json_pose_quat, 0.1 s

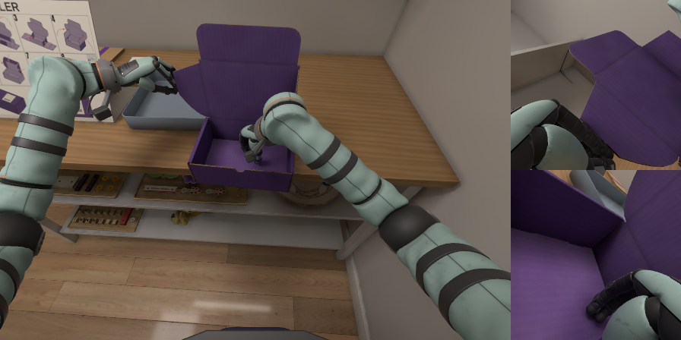R 567 12 855, 0 0 -100, 84 55 0, 31, tips 12 17 105, 18 60 105, 3 61 105. L 654 190 994, 35 -55 -76, -40 64 -65, 0, tips 12 -31 105, 17 -39 104, 4 -44 105. Base. Head 0 40. Camera 185 2 1285, 61 0 -79, 0 -100 0
{"right": {"position": [0.567, 0.012, 0.855], "rotation": [0.001, -0.476, -0.880, 0.001], "gripper": 0.031, "thumb": [0.012, 0.017, 0.105], "index": [0.018, 0.060, 0.105], "middle": [0.003, 0.061, 0.105]}, "left": {"position": [0.654, 0.190, 0.994], "rotation": [0.100, -0.258, 0.901, -0.335], "gripper": 0.000, "thumb": [0.012, -0.031, 0.105], "index": [0.017, -0.039, 0.104], "middle": [0.004, -0.044, 0.105]}, "base": [0.000, 0.000, 0.000], "head": [0.002, 0.699]}

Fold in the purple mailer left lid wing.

{"right": {"position": [0.567, 0.012, 0.846], "rotation": [0.001, -0.475, -0.880, 0.000], "gripper": 0.033, "thumb": [0.013, 0.016, 0.105], "index": [0.019, 0.061, 0.106]}, "left": {"position": [0.633, 0.183, 0.991], "rotation": [0.100, -0.260, 0.900, -0.335], "gripper": 0.001, "thumb": [0.013, -0.035, 0.104], "index": [0.018, -0.042, 0.105], "middle": [0.004, -0.042, 0.105]}}
